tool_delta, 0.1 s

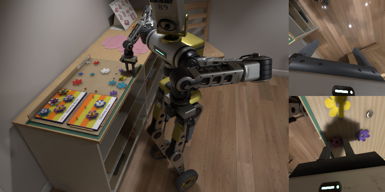R -148 914 1438, 0 100 0, -93 0 36, 37. L 95 600 554, 0 100 0, 52 0 -86, 110. Base. Camera 949, -3 63 77, 100 4 0

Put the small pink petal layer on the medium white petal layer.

R502501477500500500499 L500500500 B500500500
